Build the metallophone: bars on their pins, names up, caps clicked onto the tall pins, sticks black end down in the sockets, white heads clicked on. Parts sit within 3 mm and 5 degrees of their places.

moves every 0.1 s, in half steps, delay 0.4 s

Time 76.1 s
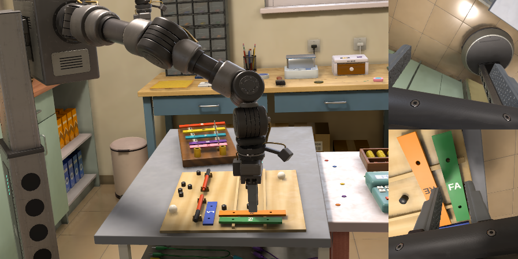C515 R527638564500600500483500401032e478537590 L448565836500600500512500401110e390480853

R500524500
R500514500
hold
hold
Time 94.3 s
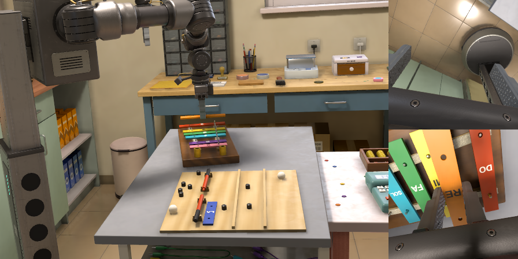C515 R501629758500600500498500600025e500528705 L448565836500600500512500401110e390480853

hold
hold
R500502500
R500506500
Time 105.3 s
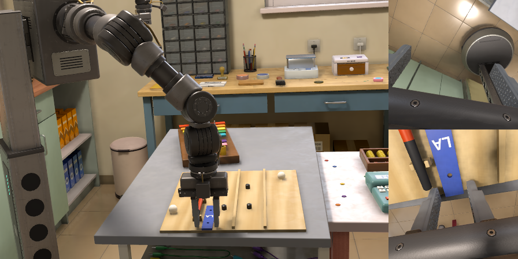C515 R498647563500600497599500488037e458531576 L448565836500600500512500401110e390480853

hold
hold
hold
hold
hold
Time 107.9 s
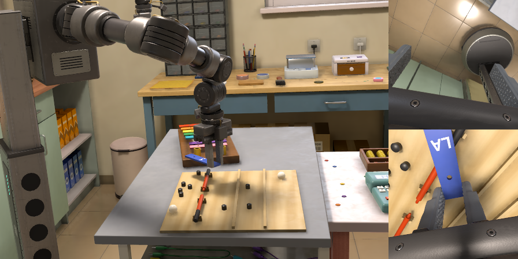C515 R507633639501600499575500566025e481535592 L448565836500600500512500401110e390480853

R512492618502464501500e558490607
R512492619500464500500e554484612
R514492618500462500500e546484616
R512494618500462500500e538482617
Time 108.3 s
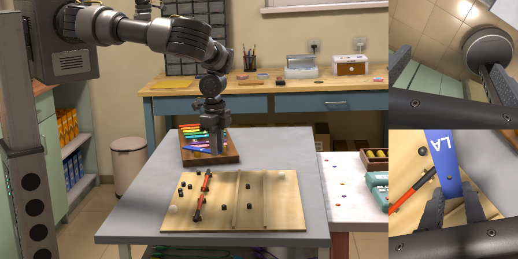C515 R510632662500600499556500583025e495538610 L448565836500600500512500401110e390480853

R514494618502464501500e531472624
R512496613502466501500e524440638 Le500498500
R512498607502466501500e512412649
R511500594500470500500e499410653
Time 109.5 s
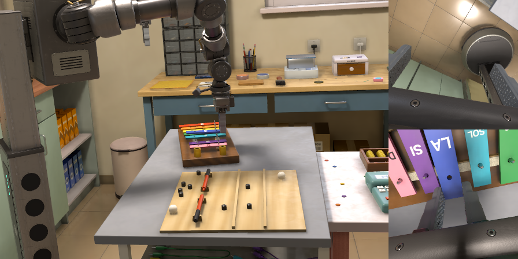C515 R517633721500600500494500600025e508516682 L448565836500600500512500401110e390480853

hold
hold
R499500497
hold
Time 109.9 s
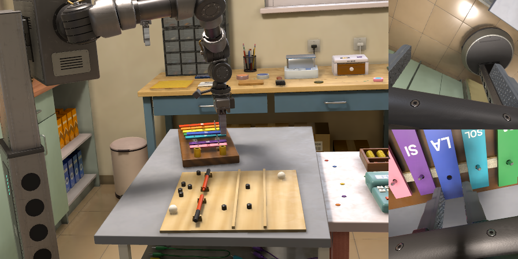C515 R517634722500600500494500600025e508517682 L448565836500600500512500401110e390480853

R499500497
hold
hold
R500500500501498498500
hold
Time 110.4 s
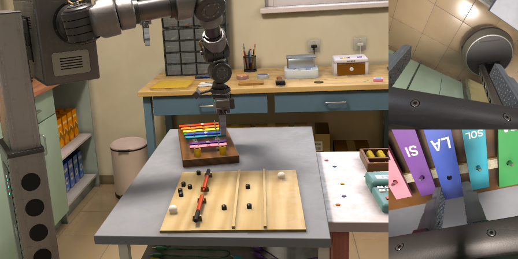C515 R517634721500600500494500600025e508517682 L448565836500600500512500401110e390480853

R500500500501498496500
hold
R500506500501498498500
R500512500
R500518500
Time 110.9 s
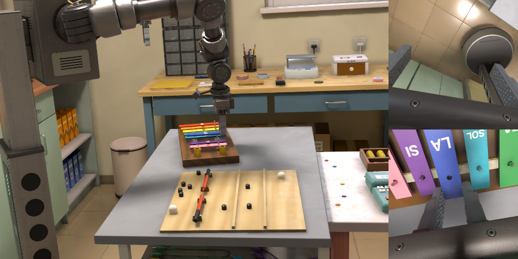C515 R517634721501600500493500600025e508517682 L448565836500600500512500401110e390480853

R500518500
R500518500e498512512
R498514499e498508514
R498508499
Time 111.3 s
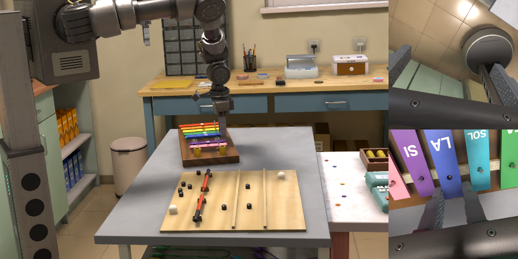C515 R517636721502600501492500600025e508518682 L448565836500600500512500401110e390480853

hold
hold
hold
R500502500500500500510
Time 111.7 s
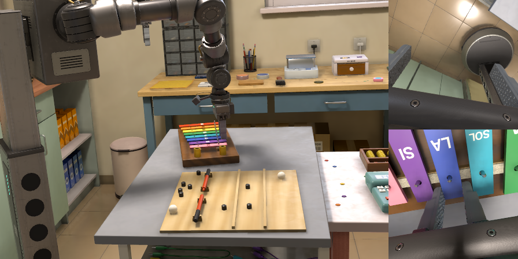C515 R517639721502600500492500600025e508520683 L448564836500600500512500401110e390480853

R500502500500500500504
hold
hold
hold
hold
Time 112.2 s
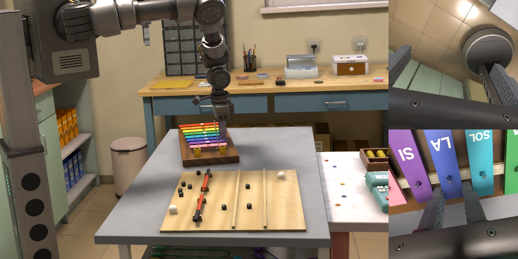C515 R517639721502600500492500600034e508520684 L448565836500600500512500401110e390480853

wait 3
R499480497
R495464488500504500495e504478474
R484456459500510500500e512484432
R472466426500518500500e516504392
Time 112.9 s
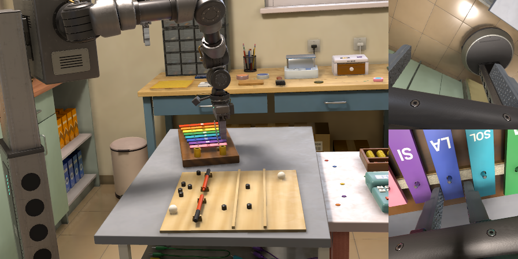C515 R517639721502600501492500600029e508520684 L448565836500600500512500401110e390479853

R465478402499524502500e514522366
R463490393499526502500e507536363
R462500391499526502500e497534373
R461504395499526502500e488534376
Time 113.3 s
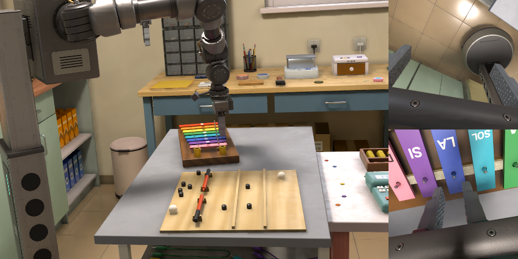C515 R515633716502600500497500600024e510517672 L448565836500600500512500401110e390480853

R459508394499526502500
R459508394499526502500e474528380
R461510395500526500500e464528385
R464512398500526500500
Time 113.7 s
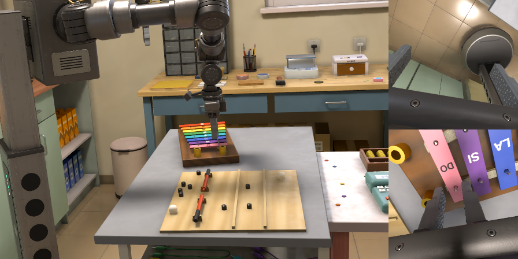C515 R508631696502600500514500599024e510524646 L448564836500600500512500401110e390480853

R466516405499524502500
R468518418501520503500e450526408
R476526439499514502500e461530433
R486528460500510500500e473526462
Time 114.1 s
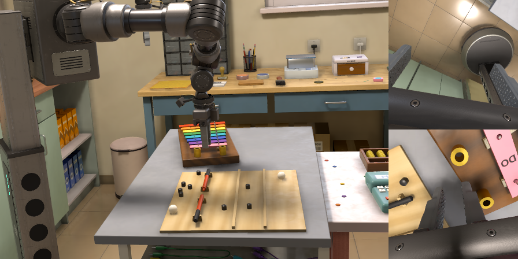C515 R501633678501600500530500596024e505528628 L448565836500600500512500401110e390480853

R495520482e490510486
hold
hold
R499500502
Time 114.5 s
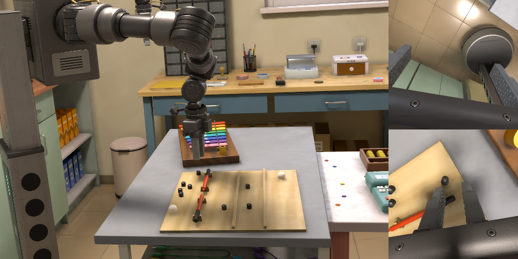C515 R494637660500600500544500590024e495534609 L448564836500600500512500401110e390480853

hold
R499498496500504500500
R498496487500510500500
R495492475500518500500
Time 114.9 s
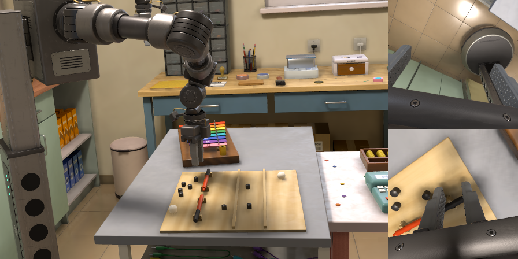C515 R494639659500600500545500589024e495534608 L448565836500600500512500401110e390480853

R493490462500528500500
R492490453500534500500
R491494451500534500500
R493500458500530500500
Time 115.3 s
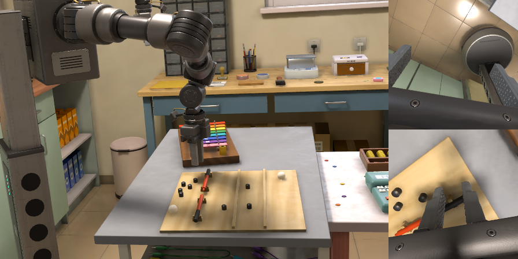C515 R493639657500600500548500588024e494534607 L448565836500600500512500401110e390480853

R495510469500522500500
R498514480500514500500
hold
hold
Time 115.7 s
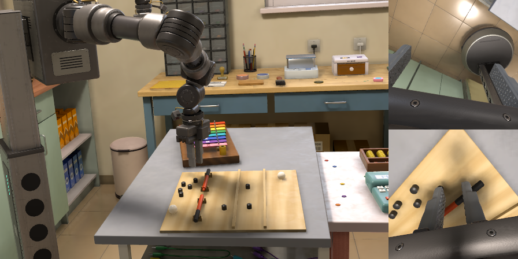C515 R492637649500600500564500576024e487533599 L448565836500600500512500401110e390480853

hold
hold
hold
R499500502
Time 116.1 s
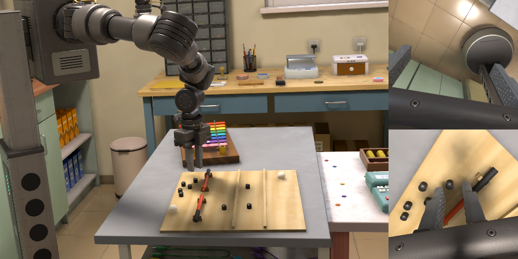C515 R491639645500600500573500569024e484533595 L448565836500600500512500401110e390480853

hold
R499500502
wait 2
R498512493
R497524489
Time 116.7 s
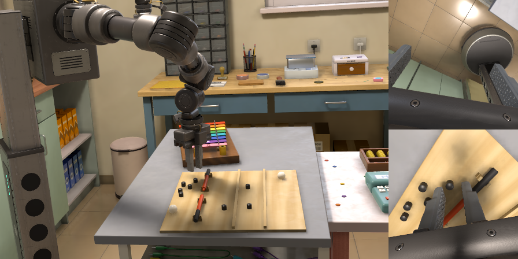C515 R491639645500600500573500569024e484533596 L448565836500600500512500401110e390480853

R498532487
R499534489
R499532496
R499526497
R500514500
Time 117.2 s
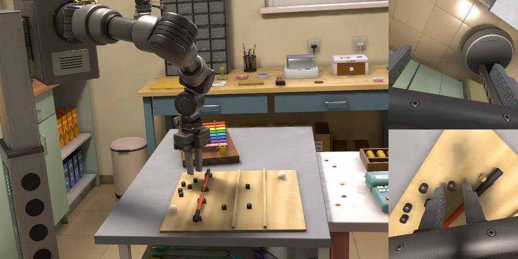C515 R491643643500600500573500569024e484535595 L448565836500600500512500401110e390480853

hold
hold
R500498500500502500476
hold
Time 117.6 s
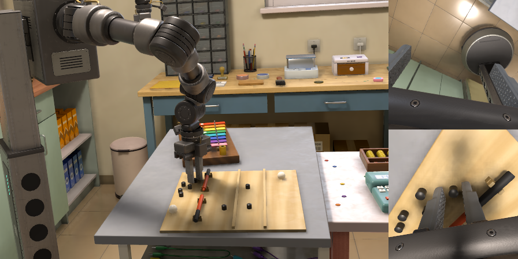C515 R491648643500600500573500569024e485537596 L448565836500600500512500401110e390480853

hold
hold
hold
hold
R499482502
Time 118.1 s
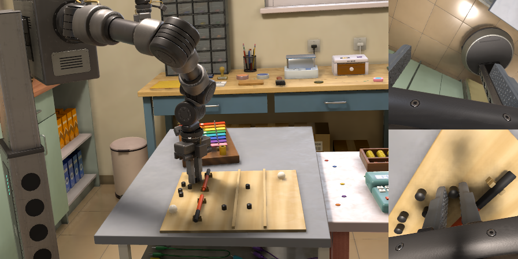C515 R491648643500600500573500568012e485537596 L448565836500600500512500401110e390480853

R502462507
R510446533
R520446561
R530454588
R537464598
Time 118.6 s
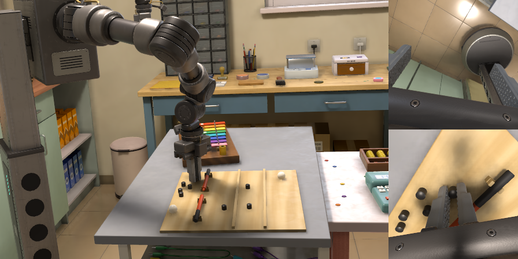C515 R491646643500600500573500568011e485537596 L448565836500600500512500401110e390480853

R537474605
R537478607
R537482607e554490604
R537484605e547490608
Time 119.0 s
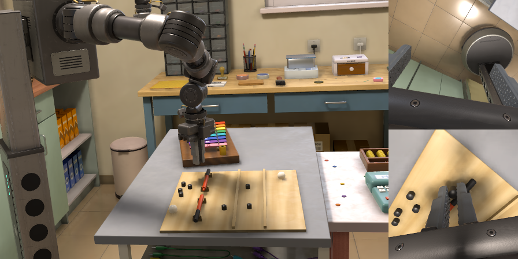C515 R495636655500600500573500568011e490534602 L448564836500600500512500401110e390480853

R536486602e538492603
R534490597e530494596
R530494588e522500587
R526500576e516502575
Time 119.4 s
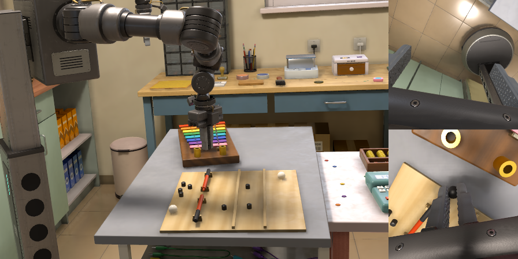C515 R503632676500600500573500568011e502532621 L448565836500600500512500401110e390480853

R518512554
R512520533
R506516515
hold
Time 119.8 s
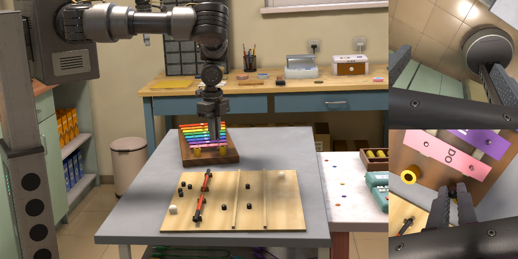C515 R510630697500600500573500568011e509531644 L448565836500600500512500401110e390480853

R500500500
hold
hold
R500504500
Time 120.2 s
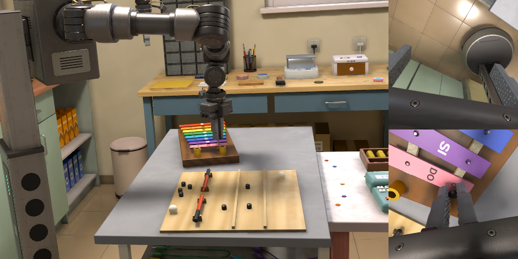C515 R512633701500600500573500568011e510533649 L448565836500600500512500401110e390480853

R502506501
R500512500
R500514500
R498518499
R500520500
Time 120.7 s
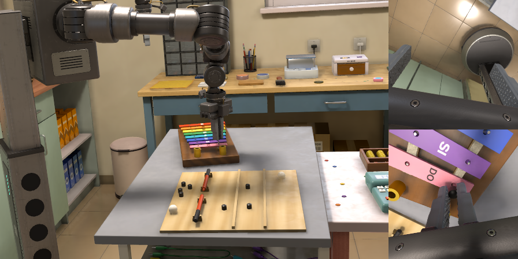C515 R512634701500600500573500568011e510533649 L448565836500600500512500401110e390480853

R500520500
R500522500
R500528500
R498534499
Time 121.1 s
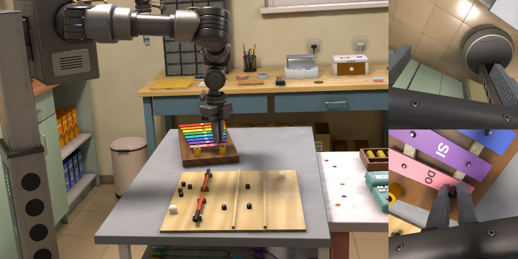C515 R512636701500600500573500568011e510535649 L448565836500600500512500401110e390480853

hold
R498536499
hold
hold
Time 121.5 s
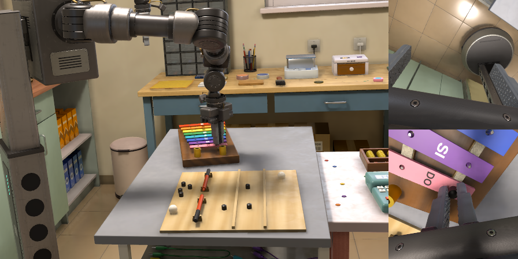C515 R512637701501600500573499568011e510536650 L447564836500600500512500401110e390480853

R498526499
R498516499
R498506499
R498498499
R499496502
hold
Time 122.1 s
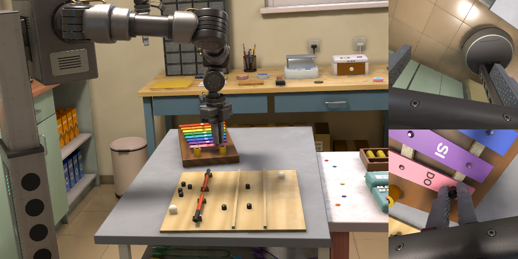C515 R512637701501600500573499568011e510536650 L447565836500600500512500401110e390480853

hold
hold
hold
R499496502500500500511
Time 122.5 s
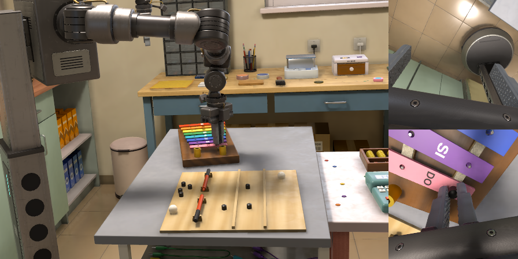C515 R512637701500600500573500568011e510536649 L448565836500600500512500401110e390480853

hold
hold
hold
hold
hold
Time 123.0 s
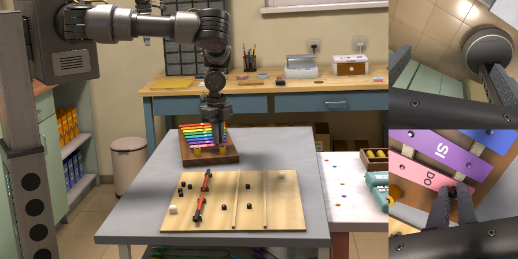C515 R512637701500600500573500568019e510535650 L448564836500600500512500401110e390480853

R499500497
R499498497
R498482499
R497468495
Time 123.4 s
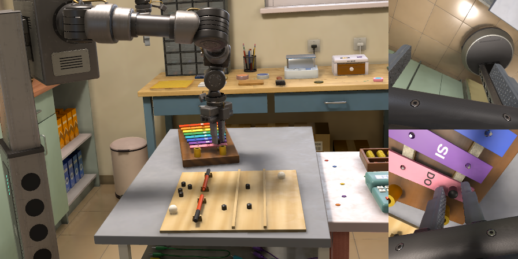C515 R512636702500600500573500568022e510535650 L448565836500600500512500401110e390480853

R487460470500502500500
R474464439500504500500
R462476416500506500500
R457490406500506500500 L499498497
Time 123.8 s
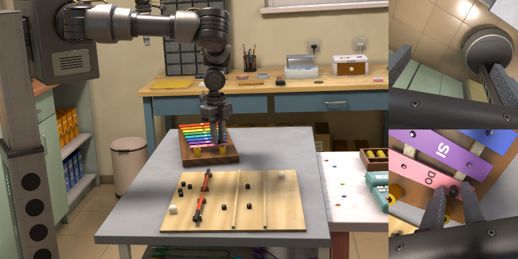C515 R512635701500600500573500568022e510535649 L448565836500600500512500401110e390480853

R454502401500508500500
R456508402499508502500
R454512401499508502500
R454514401500508500500e451502404
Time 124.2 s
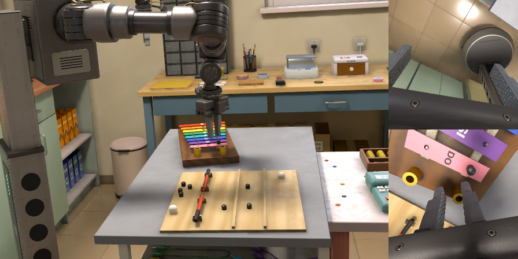C515 R506628689500600500575500566022e507530633 L448565836500600500512500401110e390480853

R452514400500508500500
R456512404500506500500
R457514406499506502500
R458516409500506500500
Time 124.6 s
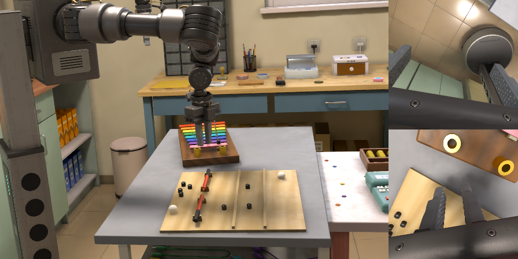C515 R499629672500600500578500563022e501531619 L448565836500600500512500401110e390480853

R460520416498506499500
R465522426498506499500
R476526446
R486528466500504500500
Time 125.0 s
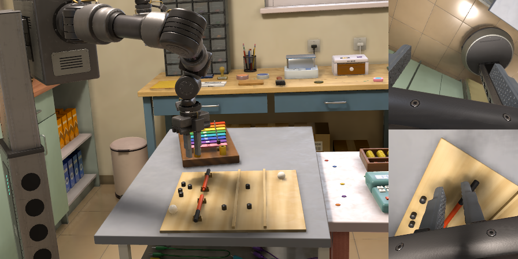C515 R489632651500600500581500558022e485532596 L448564836500600500512500401110e390480853

R494520485
R497510495
R500502500
hold
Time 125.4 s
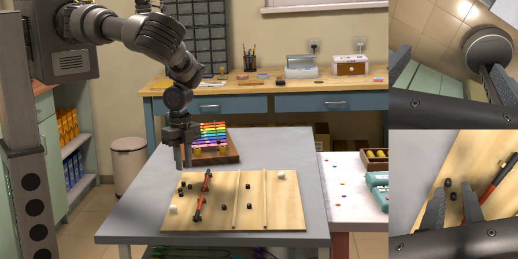C515 R483636638500600500583500556022e476533588 L447564836500600500512500401110e390480853

hold
R500512500
R502524501
R500532500
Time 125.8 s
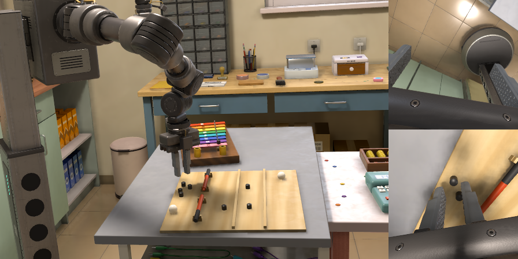C515 R482639636500600500584500555022e475534587 L448565836500600500512500401110e390480853

R499532502
R500530500
R500524500
R498514499
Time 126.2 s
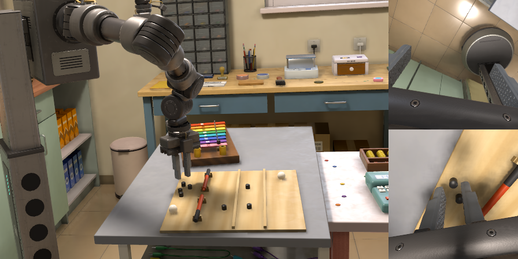C515 R482643636500600500584500555022e476535588 L448565836500600500512500401110e390480853

hold
hold
R500500500502500501477
hold
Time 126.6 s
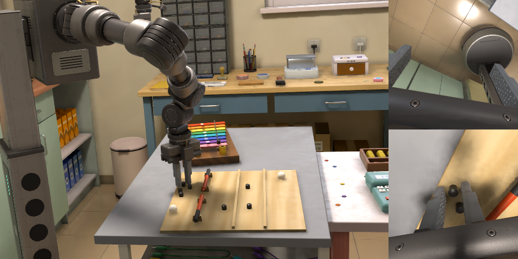C515 R482648636500600500584500555022e478537590 L448565836500600500512500401110e390480853

hold
hold
hold
hold
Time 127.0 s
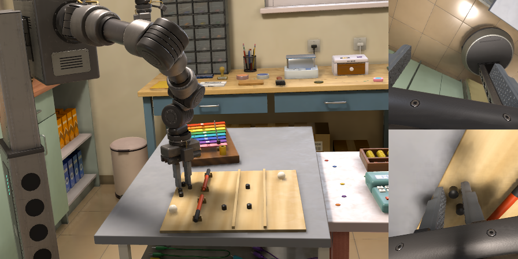C515 R482648636500600500584500555012e477537589 L448565836500600500512500401110e390480853

R500482500
R503464505
R512450529
R520448555
R532454582
